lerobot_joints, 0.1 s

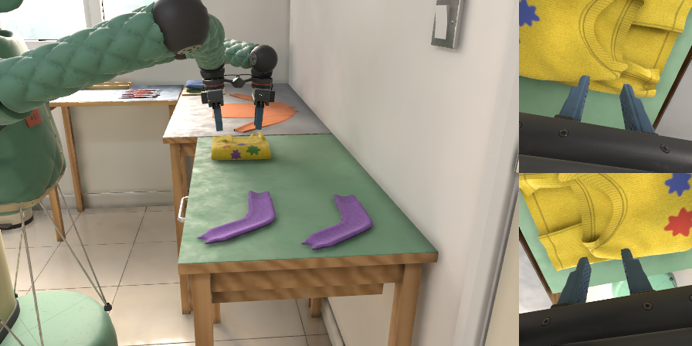R joints 112 11 -105 106 102 -74 90, 647 172 857, 9 0 -100, 1 -100 0, 40. L joints 102 43 -98 101 102 -91 -121, 773 180 857, -9 0 -100, -1 100 0, 40. Torso joints 456. Base. Camera 671 -1247 1220, 7 93 -35, 100 -8 0
{"right_j1.pos": 111.6, "right_j2.pos": 11.4, "right_j3.pos": -105.4, "right_j4.pos": 105.7, "right_j5.pos": 102.1, "right_j6.pos": -74.4, "right_j7.pos": 90.0, "right_grip.pos": 36, "left_j1.pos": 101.6, "left_j2.pos": 42.5, "left_j3.pos": -98.2, "left_j4.pos": 101.5, "left_j5.pos": 101.8, "left_j6.pos": -90.5, "left_j7.pos": -121.4, "left_grip.pos": 36, "t1.pos": 455.5, "forward.pos": 0.0, "left.pos": 0.0, "turn_left.pos": 0.0}

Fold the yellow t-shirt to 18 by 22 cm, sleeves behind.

{"right_j1.pos": 111.6, "right_j2.pos": 11.6, "right_j3.pos": -105.4, "right_j4.pos": 105.9, "right_j5.pos": 102.1, "right_j6.pos": -74.4, "right_j7.pos": 90.0, "right_grip.pos": 36, "left_j1.pos": 101.6, "left_j2.pos": 42.4, "left_j3.pos": -98.1, "left_j4.pos": 101.4, "left_j5.pos": 101.8, "left_j6.pos": -90.6, "left_j7.pos": -121.3, "left_grip.pos": 36, "t1.pos": 455.5, "forward.pos": 0.0, "left.pos": 0.0, "turn_left.pos": 0.0}
